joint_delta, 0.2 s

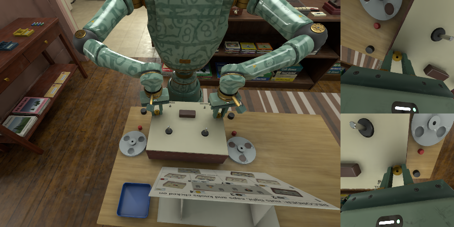R joints 80 30 -91 100 104 -100 88, 459 -115 114, 1 0 -100, 23 -97 0, 25. L joints 84 37 -96 104 104 -94 111, 457 157 116, 1 0 -100, 24 -97 0, 25. Torso joints 330. Base. Camera 876 -4 671, -59 -7 -80, -8 100 -3

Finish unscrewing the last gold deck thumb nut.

R487497518497504476229492 L516501480499506521747492 B500500500
